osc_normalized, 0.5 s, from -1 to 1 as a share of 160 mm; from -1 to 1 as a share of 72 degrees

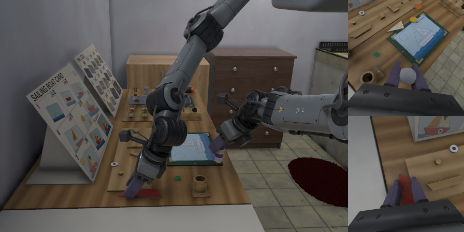R 483 77 21, 48 -15 -87, -10 -99 12, 29. L 230 -22 96, 36 -52 -78, -81 -58 0, 29. Base. Camera 423 813 508, -7 -93 -35, -100 6 2

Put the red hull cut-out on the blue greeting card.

[-0.009, -0.011, 0.051, 0.000, 0.000, -0.004, 0.42, -0.097, -0.048, 0.053, 0.000, 0.000, -0.044, 0.67, 0.000, 0.000, 0.000]
